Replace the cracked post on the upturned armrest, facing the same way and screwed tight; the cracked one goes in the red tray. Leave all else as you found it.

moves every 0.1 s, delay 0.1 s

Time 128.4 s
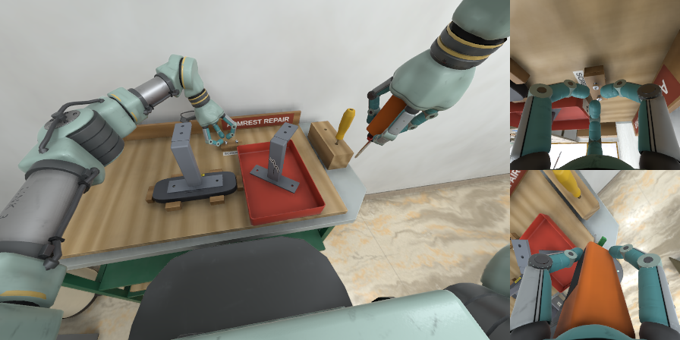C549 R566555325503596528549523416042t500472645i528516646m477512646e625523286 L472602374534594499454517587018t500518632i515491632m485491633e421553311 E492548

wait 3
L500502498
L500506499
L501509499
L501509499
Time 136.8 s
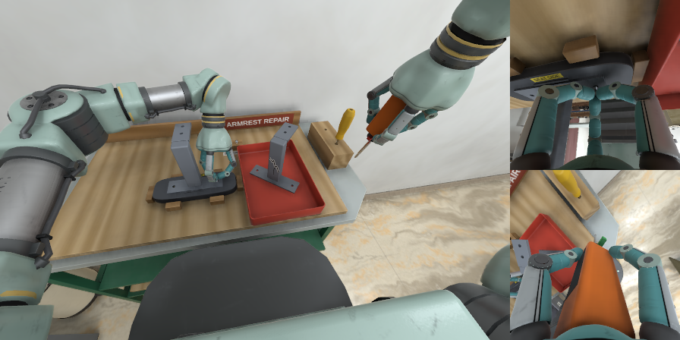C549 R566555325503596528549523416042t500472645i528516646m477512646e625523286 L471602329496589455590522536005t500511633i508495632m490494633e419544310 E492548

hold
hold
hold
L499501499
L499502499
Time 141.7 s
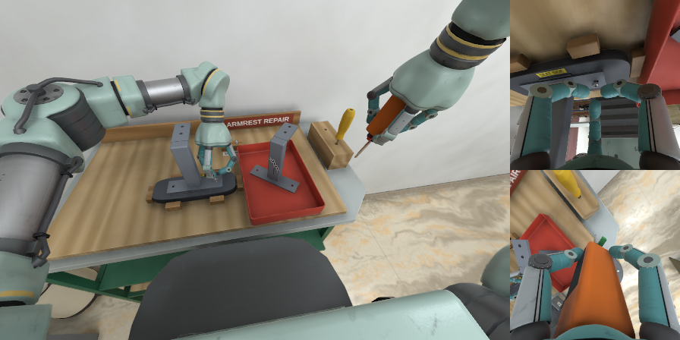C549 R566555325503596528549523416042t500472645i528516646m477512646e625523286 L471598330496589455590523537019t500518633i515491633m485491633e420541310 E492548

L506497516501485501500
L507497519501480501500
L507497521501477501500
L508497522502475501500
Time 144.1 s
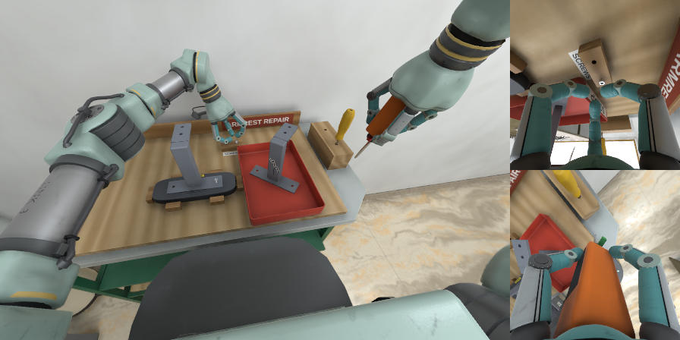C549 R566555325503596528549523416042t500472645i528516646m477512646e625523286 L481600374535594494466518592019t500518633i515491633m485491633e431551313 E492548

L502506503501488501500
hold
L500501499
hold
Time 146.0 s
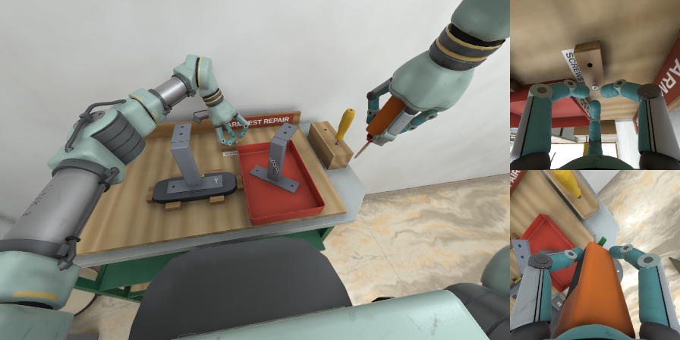C549 R566555325503596528549523416042t500472645i528516646m477512646e625523286 L482602376534594500454517587019t500518633i515491633m485491633e430554313 E492548

L500509498
L501509498
L501508498
L500506498
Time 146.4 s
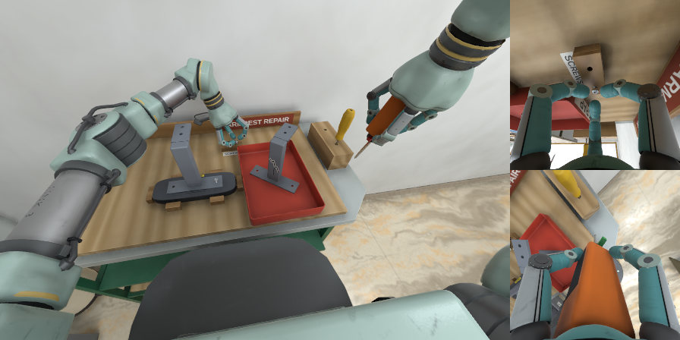C549 R566555325503596528549523416042t500472645i528516646m477512646e625523286 L482605376534594500454517587019t500518633i515491633m485491633e430555313 E492548

hold
L499501498
hold
hold
hold
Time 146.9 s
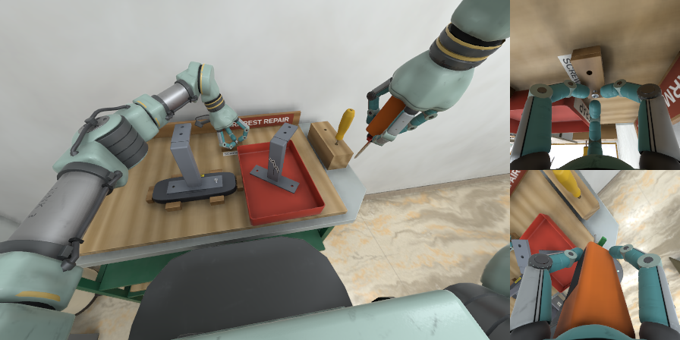C549 R566555325503596528549523416042t500472645i528516646m477512646e625523286 L482607376534594500454517587019t500518633i515491633m485491633e430556313 E492548

Lt500496500i497503500m504502500
Lt500495500i496503500
Li496503500m504503500
Lt500496500i496503500m505503500
Lt500496500i496503500
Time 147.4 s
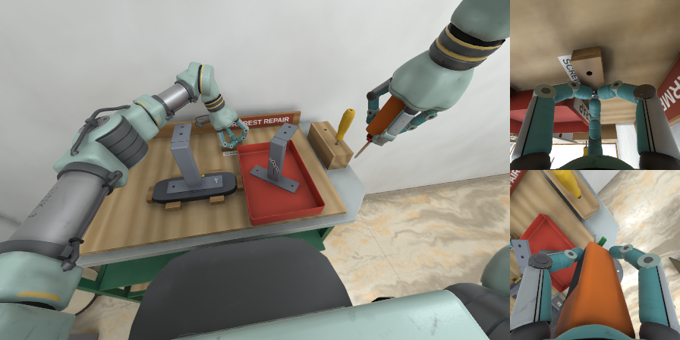C549 R566555325503596528549523416042t500472645i528516646m477512646e625523286 L482607376534594500454517587010t500513633i511494633m489494633e430557313 E492548

Lt500496500i496502500m500500499
Lt500500499i499500500m501501499
Lt500500499i499500498m503502498
Lm503501499
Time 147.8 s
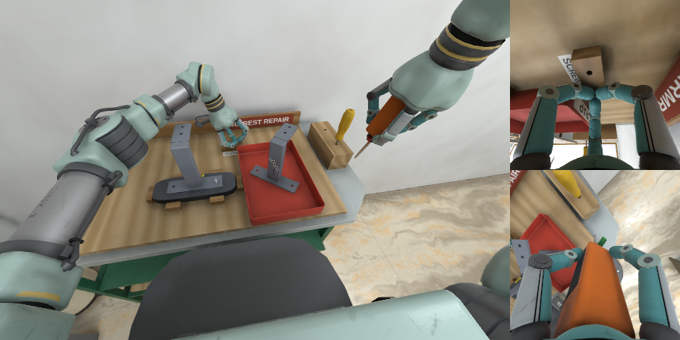C549 R566555325503596528549523416042t500472645i528516646m477512646e625523286 L482607376534594500454517587006t500511632i509495633m489494633e430556313 E492548

hold
hold
Li499501500
hold
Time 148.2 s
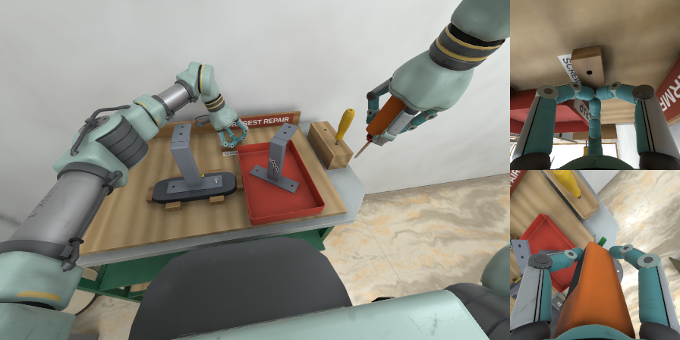C549 R566555325503596528549523416042t500472645i528516646m477512646e625523286 L482607376534594500454517587006t500511632i509495632m490494632e430557313 E492548

L499500498
hold
hold
hold
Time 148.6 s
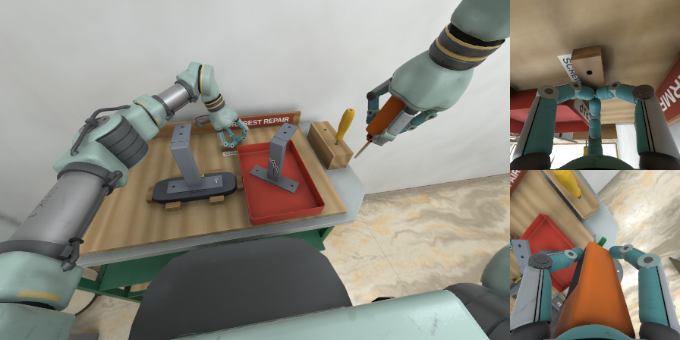C549 R566555325503596528549523416042t500472645i528516646m477512646e625523286 L482607376534594500454517587006t500511632i509495632m490494632e430557313 E492548

hold
hold
hold
L498500498500500497500
Rt499529485i462478476 L498499498500500495500
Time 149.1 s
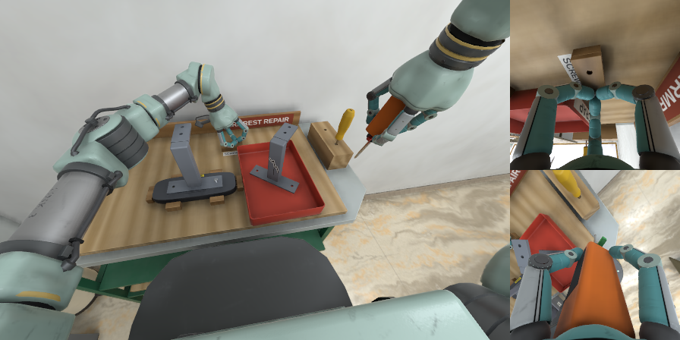C549 R566555325503596528549523416042t500472645i528516646m477512646e625523286 L482607376534594500454517587006t500511632i509495632m490494632e430557313 E492548

L498498498500500492500
L498497498500500491500
L498496498500500490500m502501499
L498494498500500491500
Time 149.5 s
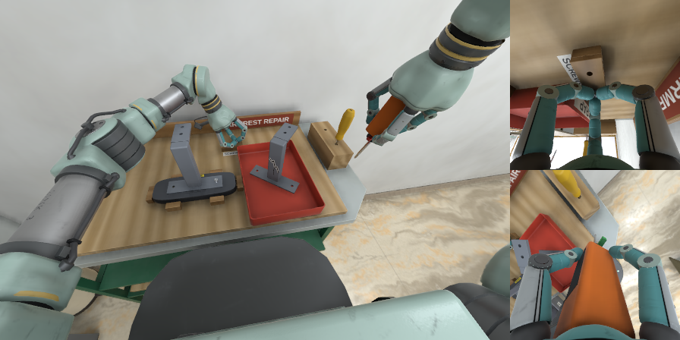C549 R566555325503596528549523416042t500472645i528516646m477512646e625523286 L482606376541591500455521587006t500511632i509495633m490494633e428558313 E492548

L499492498500500493500
L499490498500500495500
L499487498
L498484497500501498500
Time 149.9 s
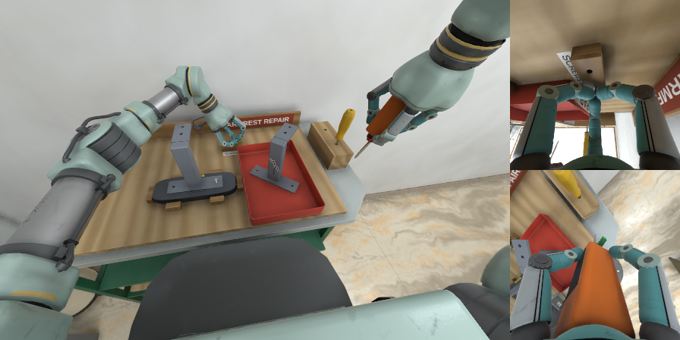C549 R566555325503596528549523416042t500472645i528516646m477512646e625523286 L482605376548588499457524587005t500511632i509495632m490494633e425560312 E492548

L492480491500504499500
L484479484500508499500
L470485473500513500500
L458492464500517499500
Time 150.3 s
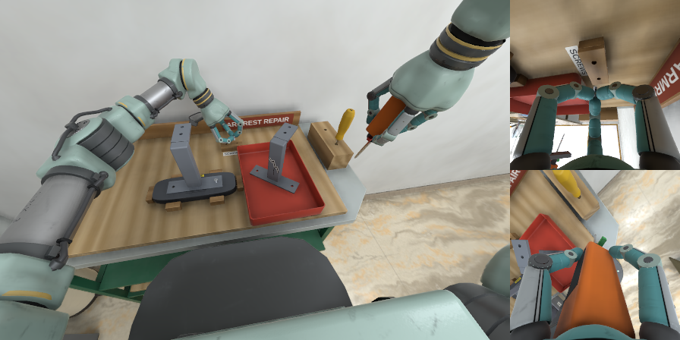C549 R566555325503596528549523416042t500472645i528516646m477512646e625523286 L480599374549587497461525589005t500511632i509495632m491494633e423557311 E492548

L448499457500519499500
L443504455500520499500
L442505454499521499500e452506477
L442505455499521499500m501501499e456503477
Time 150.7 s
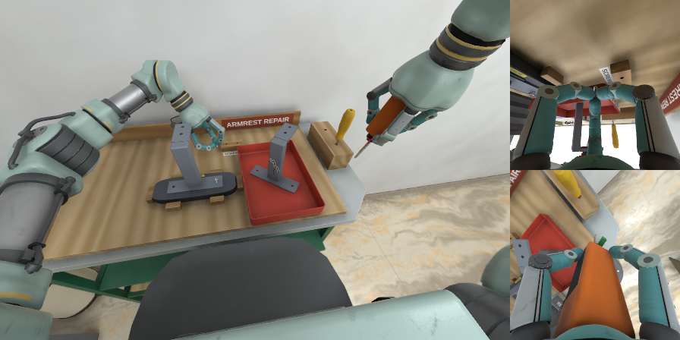C549 R566555325503596528549523416042t500472645i528516646m477512646e625523286 L465599361548587488479524595005t500511632i509495632m491495632e408557306 E492548

L444503454499522499500
L446501452499522499500
L452496447499522499500
L459493442499522499500
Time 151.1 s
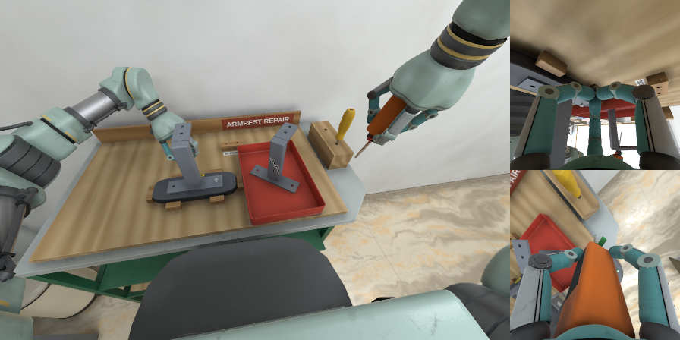C549 R566555325503596528549523416042t500472645i528516646m477512646e626523286 L448600347545586477502525597005t500511632i509495632m491495632e393557298 E492548

L473491441499522499500
L487492444499520499500
L499497457499517499500
L504501471499512500500
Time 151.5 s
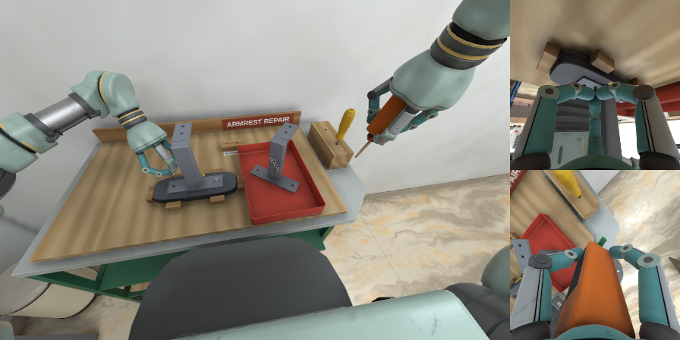C549 R566555325503596528549523416042t500472645i528516646m477512646e626523286 L440598330539586467524525594005t500511632i509495632m491495632e382555289 E492548

L504503484500508500500
hold
Lm501501500
hold
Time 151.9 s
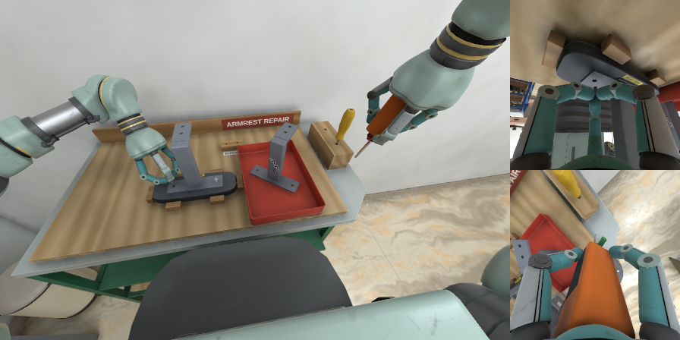C549 R566555325503596528549523416042t500472645i528516646m477512646e625523286 L440599324536586463532525591005t500511632i509495632m491495632e380555287 E492548

hold
hold
L500499499
hold
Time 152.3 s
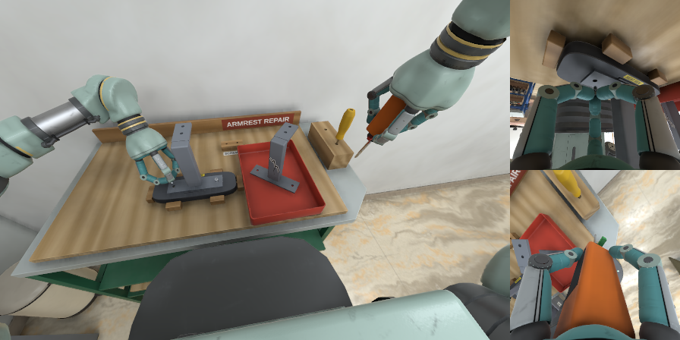C549 R566555325504596528549523416042t500472645i528516646m477512646e626523286 L440599324536586463532525591005t500511632i509495632m491495633e380555287 E492548

hold
hold
hold
L501499500t500499499
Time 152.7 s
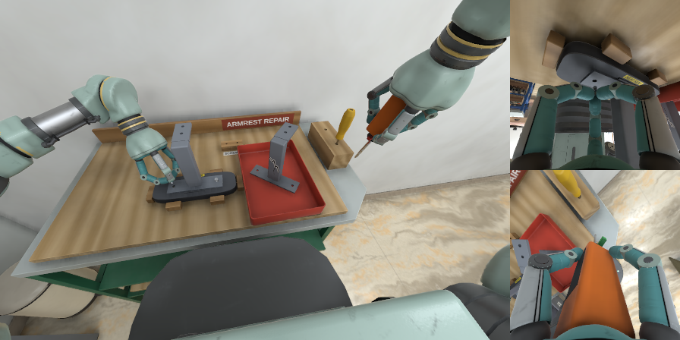C549 R566555325503596528549523416042t500472645i528516646m477512646e626523286 L441599324536586463532525591005t500511632i509495632m491495633e380555287 E492548

hold
hold
Lt500499500
hold
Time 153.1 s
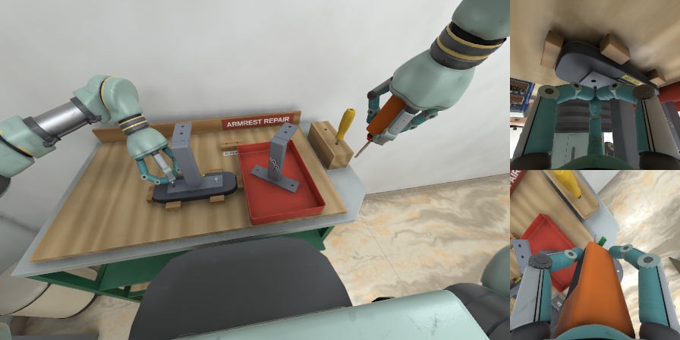C549 R566555325503596528549523416042t500472645i528516646m477512646e626523286 L441599325536586463532525591005t500511632i509495632m491495633e381555287 E492548

hold
L499502497
L498505497501500501500t500499499
L498506496
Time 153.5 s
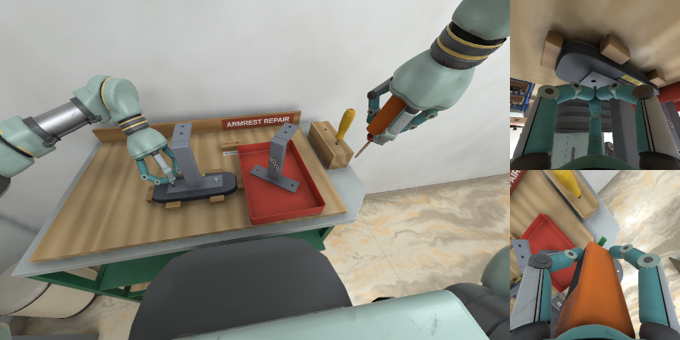C549 R566555325503596528549523416042t500472645i528516646m477512646e626523286 L441599324536586463532525591005t500511633i509495632m491495633e381555287 E492548

L499506496
L501504497
L501503497
L501502498
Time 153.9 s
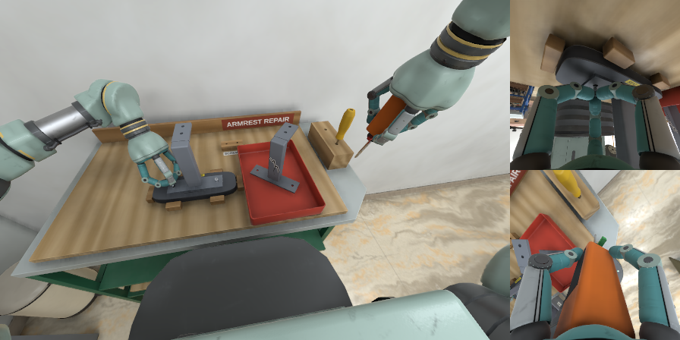C549 R566555325503596528549523416042t500472645i528516646m477512646e626523286 L441601324535586464532525591005t500511632i509495633m491495633e380556287 E492548

L500502498
hold
hold
hold
